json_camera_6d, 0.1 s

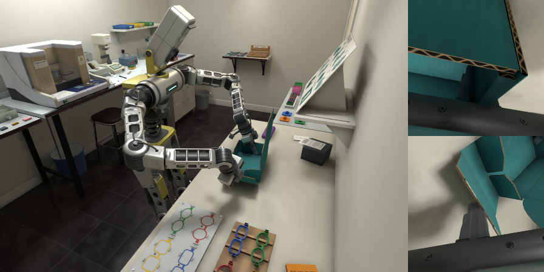R 134 175 1010, 33 47 82, 51 -82 27, 0. L 276 85 1320, 44 85 28, 35 -45 82, 9. Base. Camera 736, -2 -88 -48
{"right": {"position": [0.134, 0.175, 1.010], "rotation": [-0.798, -0.327, 0.507, 0.506, -0.820, 0.268], "gripper": 0.000}, "left": {"position": [0.276, 0.085, 1.320], "rotation": [-0.826, 0.259, 0.500, 0.354, -0.451, 0.819], "gripper": 0.009}, "base": [0.000, 0.000, 0.000]}

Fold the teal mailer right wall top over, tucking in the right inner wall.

{"right": {"position": [0.152, 0.127, 1.031], "rotation": [-0.874, -0.162, 0.458, 0.393, -0.791, 0.469], "gripper": 0.000}, "left": {"position": [0.277, 0.090, 1.323], "rotation": [-0.815, 0.277, 0.508, 0.355, -0.455, 0.817], "gripper": 0.000}, "base": [0.000, 0.000, 0.000]}
